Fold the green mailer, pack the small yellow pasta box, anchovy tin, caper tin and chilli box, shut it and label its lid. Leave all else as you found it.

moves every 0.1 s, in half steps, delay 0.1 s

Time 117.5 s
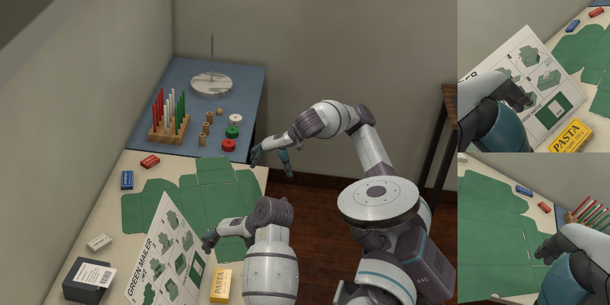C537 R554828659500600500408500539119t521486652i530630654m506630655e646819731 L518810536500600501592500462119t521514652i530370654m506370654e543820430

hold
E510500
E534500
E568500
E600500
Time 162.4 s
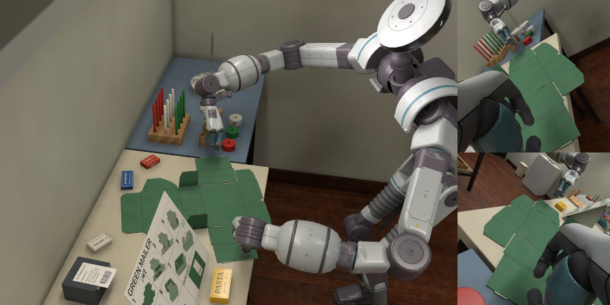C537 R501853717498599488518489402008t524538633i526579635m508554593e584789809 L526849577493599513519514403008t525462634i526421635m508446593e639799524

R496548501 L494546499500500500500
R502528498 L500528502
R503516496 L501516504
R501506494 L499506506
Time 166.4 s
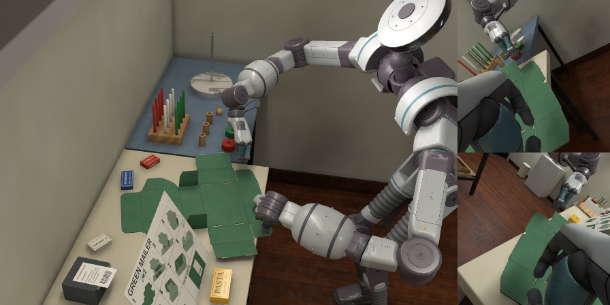C537 R529848697497599489518490402008t524538633i526579635m508554592e591786815 L544845605493599513518514403008t524462633i526422635m508446593e648798521

L500500500
hold
hold
R500502500
hold
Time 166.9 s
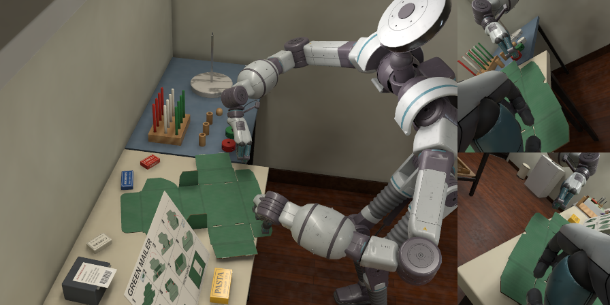C537 R529848697498599489518489402008t524538633i526579635m508554592e591786815 L544845605493599513518514403008t524462633i526422635m508446593e648798521

hold
hold
R498538500 L500540500
R498572500500502500500e503524492 L500574500
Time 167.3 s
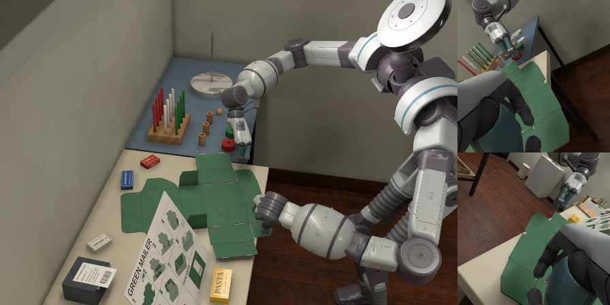C537 R529849697498599489518489402008t524538633i526579635m508554592e591787815 L544845605493599513518514403008t524462633i526422635m508446593e648799521

R500576500e501524492 L502576502
R498546500 L498546500
R500526498 L500526502
R503518496 L501516504
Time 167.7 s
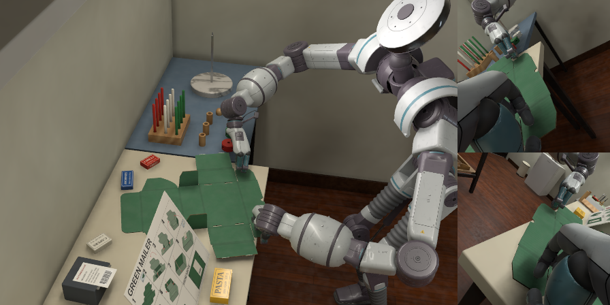C537 R529862697498599489518489402008t524538633i526579635m508554592e591791813 L544859605493599513518514403008t524462633i526422635m508446593e649804523

R503510492 L499508508
R504508489 L496504511
R505508485 L495502515e489498502
R503506484 L498500514
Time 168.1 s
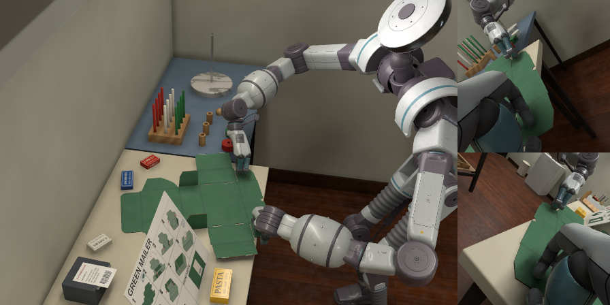C537 R529863696497599489518489402007t524538633i527577634m508554592e590792812 L544860607493599513518514403008t524462633i526422635m508446593e648804524

R502500490i499502502 L499494508i499499501
R503492494i499502502 L499486506t500498499i499499501
R501480492i499502501 L497474508t500497498i500499500
R502466490t500503499i500501500 L496464510500500500500t500496498
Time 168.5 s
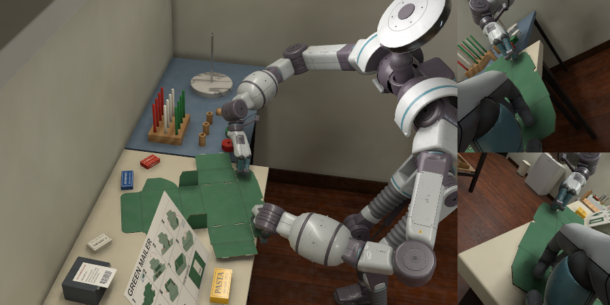C537 R529861694498599489517489402012t524534635i526579636m508554592e590792812 L544857608493599513518514403011t524465634i526421636m508446593e647803524

R505454483t500505498i500500499 L497456518t500495498
R507450473t500506498i500499499 L495452528t500494498
R509450457496498497500t500507498 L493450543504500501500
R512454441490498496500t500508498e477500480 L488454559508500501500t501493498
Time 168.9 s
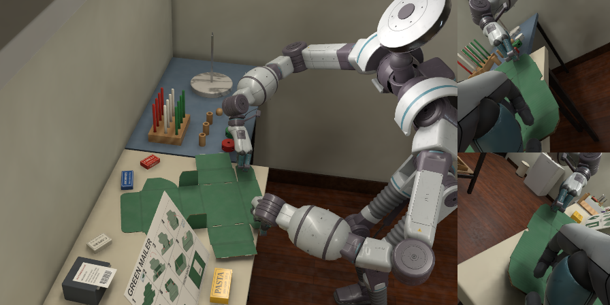C537 R530852691497599489517489402013t524533635i526579635m508554592e588789811 L543849612493599513518514403011t524465633i526421635m508446593e644802524

R514472421488500498500t501509497e475512471 L485472575512500502500
R515494411486500498500t501508498e476528461 L483490584514500502500t501496500
R515516415485500495500t501504499e483538458 L484512580516500503500
R512530429484500497500 L488526569516500503500t500500501
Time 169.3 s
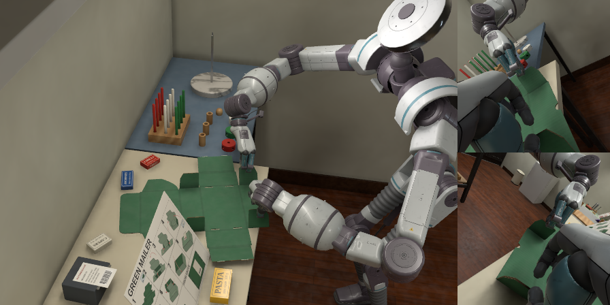C537 R533847673500598479517479404003t524543630i526579635m508554592e583793804 L539844630491597522518524405005t524459632i526421635m508446593e637807530

R511544447486500498500t500499501 L493542552514500502500t500501501
R508548463488500498500t500496502 L494546535510500504500t500503501
R506548479492500499500t500495502 L496548522508500503500
R504546489494500501500 L500546512506500501500t500503500
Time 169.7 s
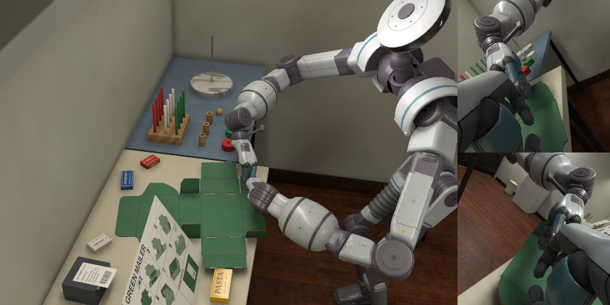C537 R535856664501596472517472405005t524541632i526579635m508554592e584802799 L538852638490595529518530406006t524460633i526421635m508446593e637815536

R501530492 L501532506i500499500
R501516494 L501516504t500501500
Rt500499501i500503501
Ri500504501
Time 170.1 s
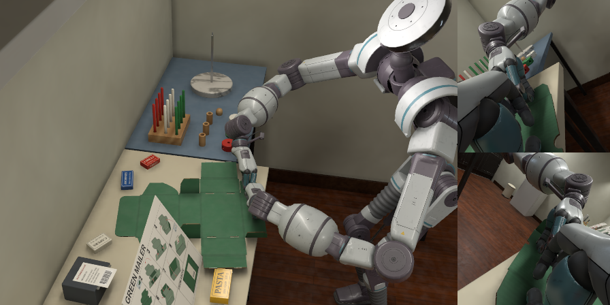C537 R535860664501595470517470406006t524538633i527576635m508554592e585804798 L538857639490594532518534408008t524462633i526423635m508446593e639818537

Ri499505501 Li499498501
R498502500 L498502500500500500500i499497501
Rt500498501i499505501
hold
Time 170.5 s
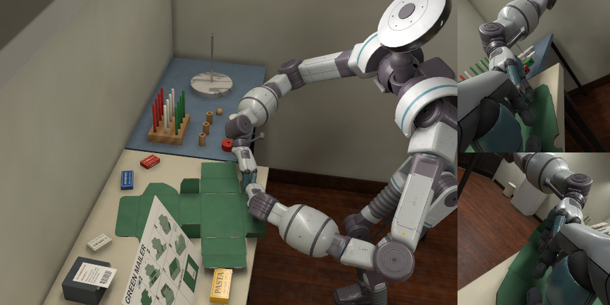C537 R535860664501595470517471406007t524539633i526579635m508554592e585804798 L538857639490594533518535408008t524462633i526421635m508446593e639818537

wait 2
R499506496t499497501 L499506504494500499500
R499504494 L499504506492500499500
R500484500502500500500 L500482502492500499500
R498458510504500501500 L501456492492500499500
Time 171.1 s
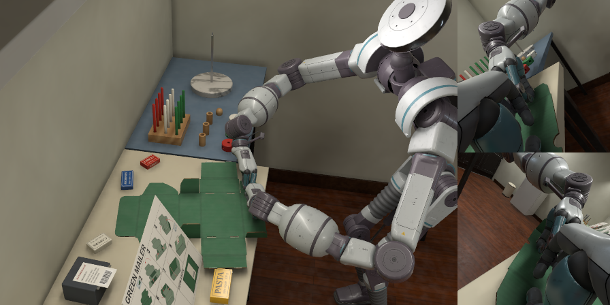C537 R535860664501596471517471406008t524537634i526578635m508554592e585804799 L538856639490594531518533407008t524462633i526422635m508446593e639817537

R493442527506500501500t500499500i499504500 L502442474490500498500
R493448543508500501500t500501500i500501500 L508448455488500498500
R493464554512500502500t500501499i500498499 L510462445486500498500i500501500
R492478556514500502500e505460531 L508476444487500496500
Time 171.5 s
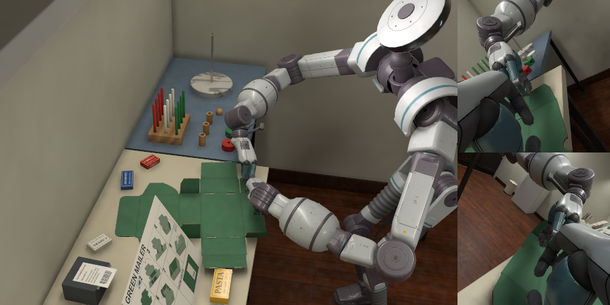C537 R534850671499597475517475405011t524537634i526582636m508554592e585797804 L539846632491596525518527405009t524462633i526420636m508446593e639810531

R498490546513502506500t500501500 L489482458487500496500
R509500532510502514500t500501500i500499500 L470484474487500496500
R520510524508502522500i500499500 L452486486486502498500
R527510519507504528500 L443488492488502498500
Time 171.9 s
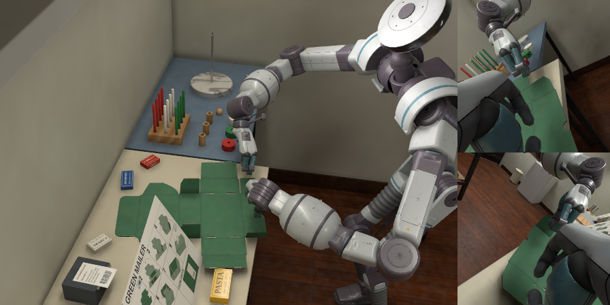C537 R534849679492598483518485403009t524538633i526579635m508554592e588791811 L536843624493598516519517403009t524462633i526421636m508446593e633805531

R523506510505504519500 L438496506490500498500e440492528
R512502502501500508500 L439506524e437498536
L435516546496500499500
R498502500 L437526560496500499500
